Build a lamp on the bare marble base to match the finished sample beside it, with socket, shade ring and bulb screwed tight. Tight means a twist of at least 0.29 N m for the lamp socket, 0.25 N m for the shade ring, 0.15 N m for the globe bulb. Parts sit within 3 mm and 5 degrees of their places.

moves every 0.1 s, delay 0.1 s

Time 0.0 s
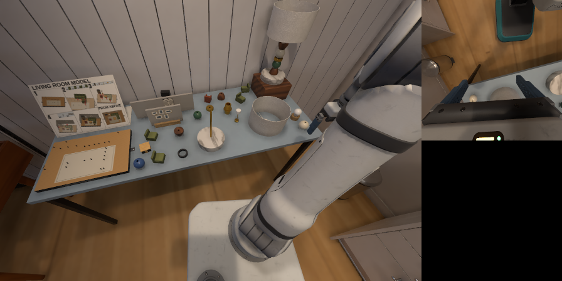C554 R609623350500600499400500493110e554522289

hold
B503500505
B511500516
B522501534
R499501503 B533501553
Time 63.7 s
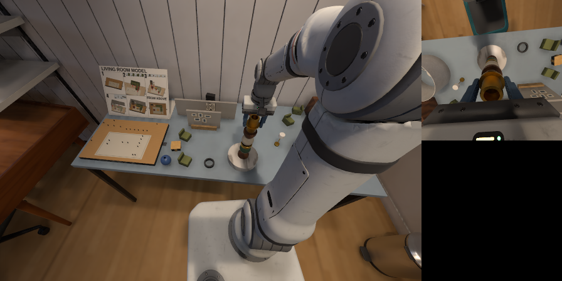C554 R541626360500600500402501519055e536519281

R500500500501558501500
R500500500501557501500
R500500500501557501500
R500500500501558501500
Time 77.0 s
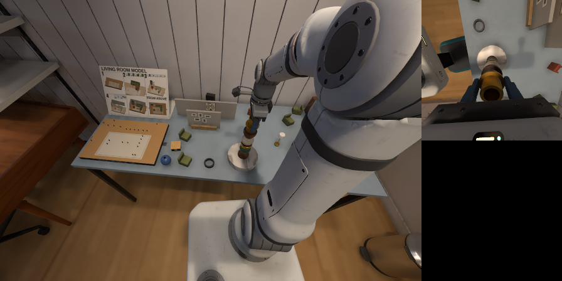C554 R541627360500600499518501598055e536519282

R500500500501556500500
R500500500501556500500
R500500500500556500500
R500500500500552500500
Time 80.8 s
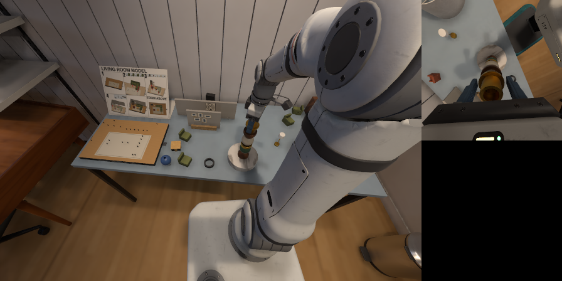C554 R541627360499600500461499408065e536519281

R500500500500453499500
R500500500500466500500
R500500500500481500474
hold
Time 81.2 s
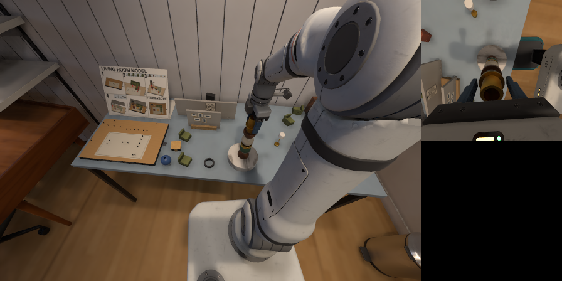C554 R541627360500600499518499402065e536519282

R500500500501500500500
R500500500501504500500
R500500500500515500500
R500500500500532500500
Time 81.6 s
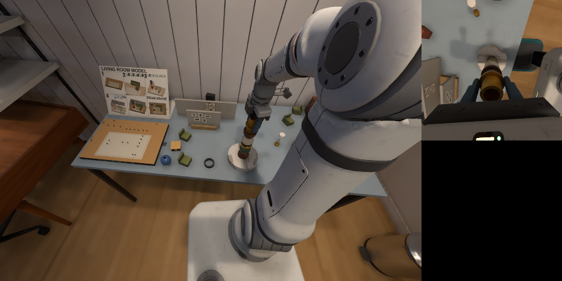C554 R541627360500600500517500402055e536519281

R500500500500546500500
R500500500500553500500
R500500500500556501500
R500500500500557501500
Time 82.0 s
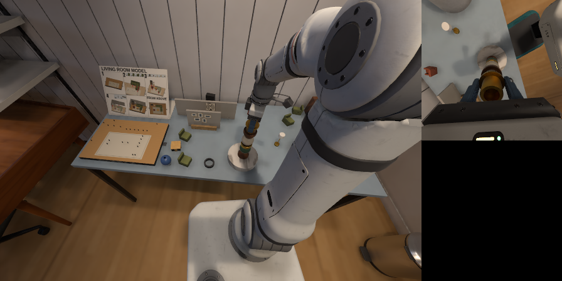C554 R541627360500600500454500411055e536519282

R500500500500557501500
R500500500500557501500
R500500500500557501500
R500500500500557501500
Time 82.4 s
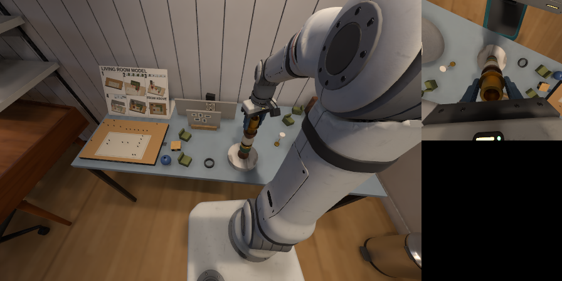C554 R541627360500600500404500472055e536519281

R500500500500557501500
R500500500500557501500
R500500500500557501500
R500500500501557501500
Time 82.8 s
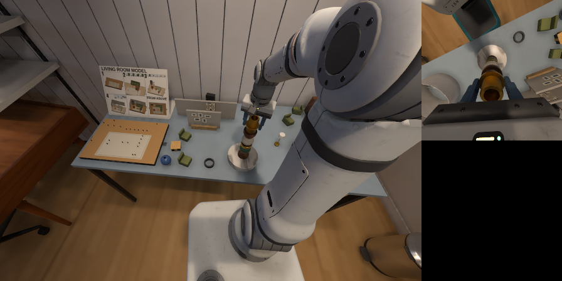C554 R541627360501600500413501549055e536519281

R500500500501557501500
R500500500501557501500
R500500500501557501500
R500500500501557501500
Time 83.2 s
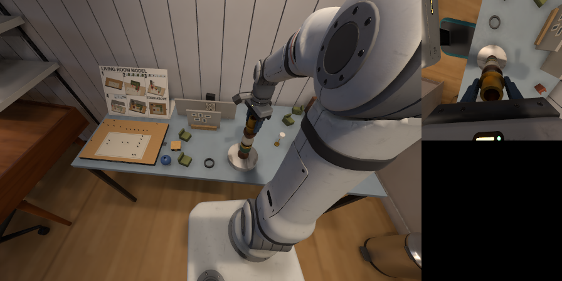C554 R541627360501600499475501597055e536519282

R500500500501552501500
R500500500501545501500
R500500500501535500500
R500500500501526500500
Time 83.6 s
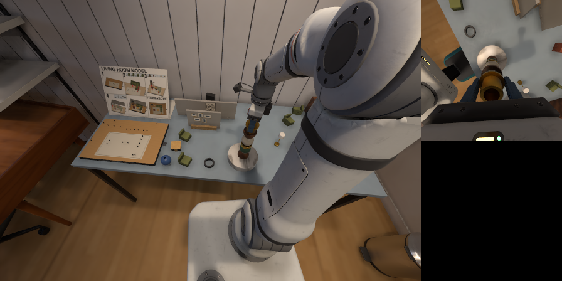C554 R541627360500600499543501590055e536519282

R500500500501518500500
R500500500501512500500
hold
hold
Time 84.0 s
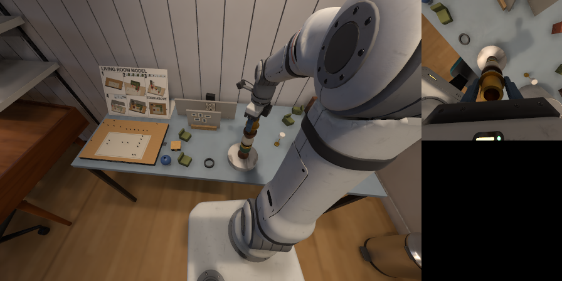C554 R541627360500600499561501579055e536519282

R500500500501503499500
hold
hold
hold
R500500500501502499513
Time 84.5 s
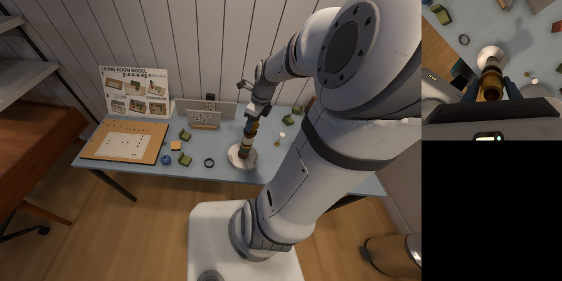C554 R541627360500600499562501579055e536519282

hold
hold
hold
hold
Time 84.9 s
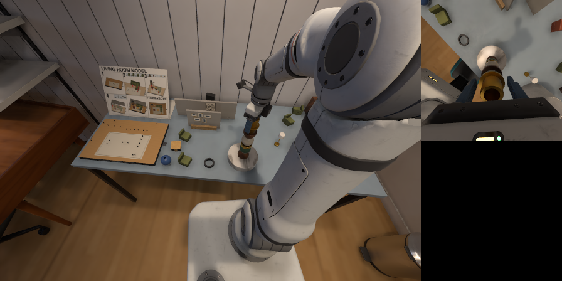C554 R541628360500600500563500578068e536519282

R501500500500500500500
hold
hold
hold
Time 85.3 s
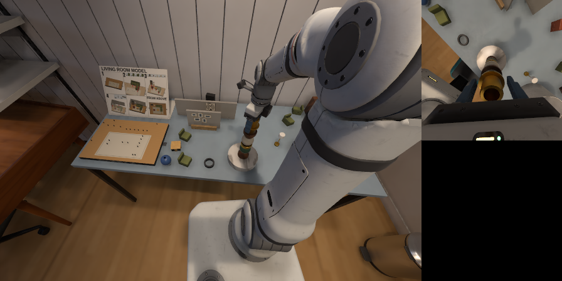C554 R541628360500600500563500578068e536519282

R500491499
R500481499
R501466499
R504456499500500500460
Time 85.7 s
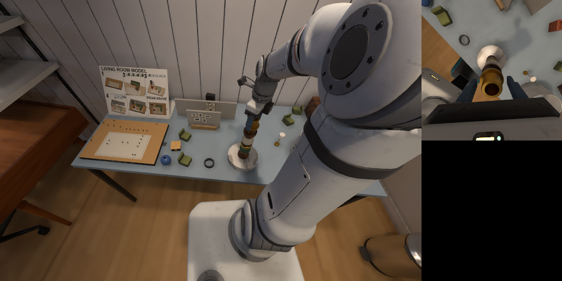C554 R541623360500600500563500578068e536518279

R516455496500500500460
R530465492500500500463
R545492490
R553518488
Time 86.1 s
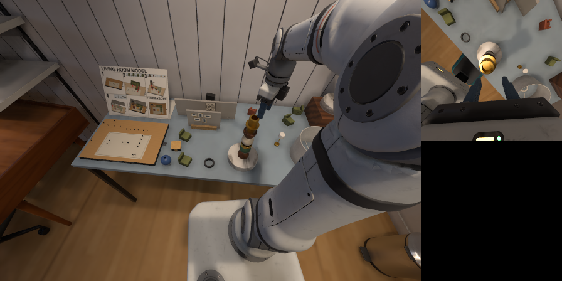C554 R550606358500600501563499578042e536518271

R558533487
R559535486499500499500
R559535485
R559534486
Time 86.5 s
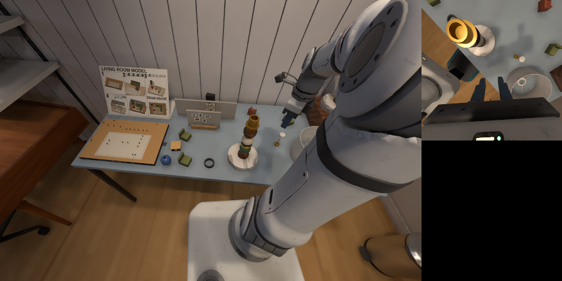C554 R573619353499600500563500578027e538518276

R559534486
R560534486
R559535486
R557535486
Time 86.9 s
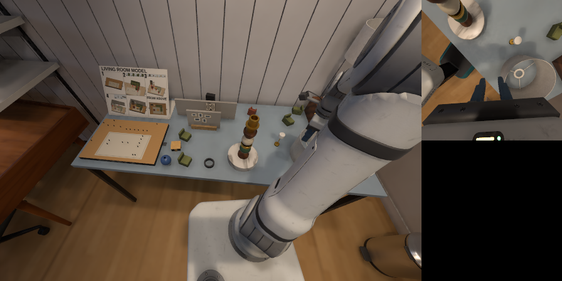C554 R597632348499600500563501578027e548520286

R550535488
R542534489
R530532493
R520529495
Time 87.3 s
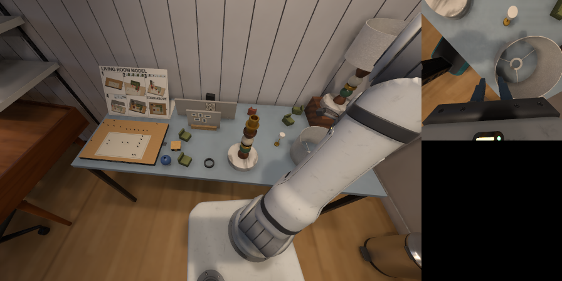C554 R616646343499600500563501578027e563525295

R510522498
R503515499
R500508500
hold
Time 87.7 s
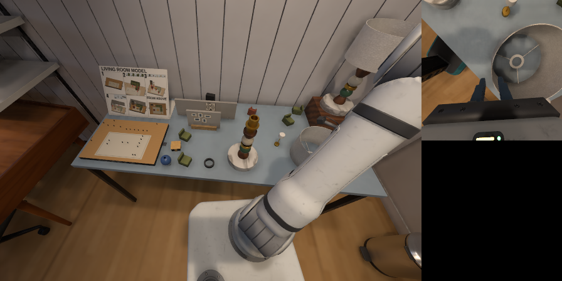C554 R619654342500600500563500578027e570529299

hold
hold
R499509500
R499520500
R499530501
